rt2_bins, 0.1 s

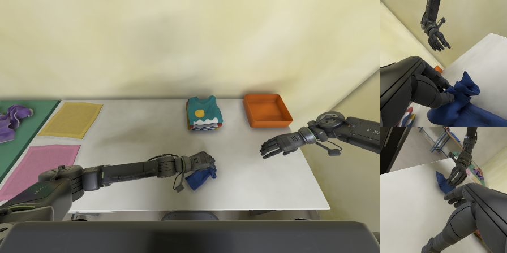R 364 -343 892, -3 17 -98, -17 97 17, 81, tips 13 -11 103, 18 89 104, 3 90 105, -10 90 102, -24 88 86. L 337 -90 836, 14 -55 -82, -22 79 -57, 3, tips 13 -29 105, 18 -45 106, 2 -43 107, -11 -38 102, -23 -39 92. Base. Head 0 54. Camera 126 -2 1423, 58 0 -81, 0 -100 0

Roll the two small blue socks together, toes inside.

0 128 128 128 128 128 128 0 128 128 128 128 128 128 128 128 128 128 128 128 128 128 128 127 131 128 122 126 129 255 128 128 128 128 128 128 128 128 128 128 128 128 128 128 128 128 128 128 128 128
